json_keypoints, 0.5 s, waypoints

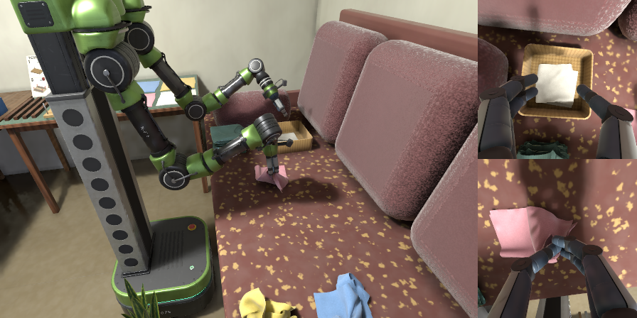R 542 -167 810, 14 0 -99, -11 -99 -2, 0, tips 0 -2 145, 12 1 145, -12 10 148. L 679 208 883, 50 0 -87, 1 -100 0, 60, tips 0 39 145, 12 -38 146, -12 -38 146. Base. Camera 322 -1043 1454, 9 83 -55, 99 -14 -5
{"right": {"points": [526.1, -167.1, 928.5, 543.5, -156.9, 809.8, 541.4, -176.7, 809.5], "thumb": [0.0, -2.1, 145.3], "index": [11.5, 0.5, 145.0], "middle": [-11.5, 9.6, 148.1]}, "left": {"points": [619.6, 207.9, 986.7, 679.5, 168.5, 882.6, 678.8, 248.3, 882.5], "thumb": [0.0, 39.1, 145.4], "index": [11.5, -37.7, 146.2], "middle": [-11.5, -37.9, 146.5]}, "base": [0.0, 0.0, 0.000]}

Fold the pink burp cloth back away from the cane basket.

{"right": {"points": [516.1, -225.8, 900.7, 533.4, -215.9, 781.9, 531.2, -235.8, 781.6], "thumb": [0.0, 23.8, 128.1], "index": [11.5, -16.1, 135.5], "middle": [-11.5, -16.3, 135.2]}, "left": {"points": [619.5, 207.9, 986.8, 679.5, 168.3, 882.7, 678.7, 248.5, 882.6], "thumb": [0.0, 39.4, 145.4], "index": [11.5, -38.1, 146.3], "middle": [-11.5, -38.3, 146.5]}, "base": [0.1, 0.0, 0.000]}
